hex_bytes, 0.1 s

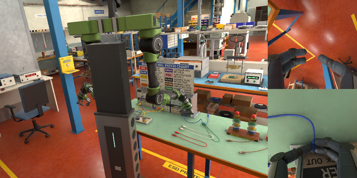R 404 809 1492, 2 97 24, -87 -10 49, 4, tips 0 -8 126, 12 13 130, -12 12 131. L -556 725 1702, -2 96 28, -100 0 -8, 27, tips 0 22 130, 12 -22 131, -12 -21 131. Base. Camera 838, -3 33 94, 100 9 0

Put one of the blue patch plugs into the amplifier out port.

813807800800800800FF28008008008008008008008008007FB7FB802800800800CA0800800800800800800800800800800800800
